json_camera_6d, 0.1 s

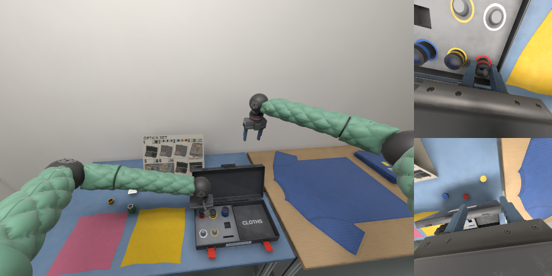R 251 1 864, 0 83 56, 100 -6 8, 69. L -27 392 806, 1 83 56, -99 6 -8, 29. Base. Camera 835, 0 -83 -56
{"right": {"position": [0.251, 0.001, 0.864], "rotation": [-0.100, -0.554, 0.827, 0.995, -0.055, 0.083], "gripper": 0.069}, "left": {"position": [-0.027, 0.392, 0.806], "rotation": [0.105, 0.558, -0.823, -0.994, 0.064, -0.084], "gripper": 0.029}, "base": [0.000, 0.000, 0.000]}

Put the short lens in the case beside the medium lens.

{"right": {"position": [0.251, 0.001, 0.864], "rotation": [-0.100, -0.554, 0.827, 0.995, -0.055, 0.083], "gripper": 0.069}, "left": {"position": [-0.027, 0.395, 0.808], "rotation": [0.105, 0.558, -0.823, -0.994, 0.064, -0.084], "gripper": 0.018}, "base": [0.000, 0.000, 0.000]}
